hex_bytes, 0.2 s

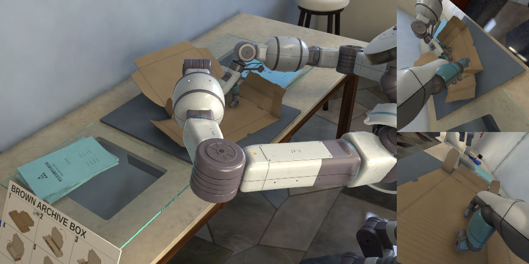R 67 1086 1653, -3 100 -2, -80 -4 -60, 23, tips 24 28 132, 25 88 134, 9 55 93. L -62 932 1340, -46 89 -5, -48 -29 -83, 0, tips 84 -118 99, 33 -100 130, 6 -105 137. Base. Camera 1102, -2 59 81, 100 4 0

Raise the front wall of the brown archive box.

8058017FD800800800CD180180880D8008008008008008009E681278F87977196EFFF800800800800800800800800800800800800
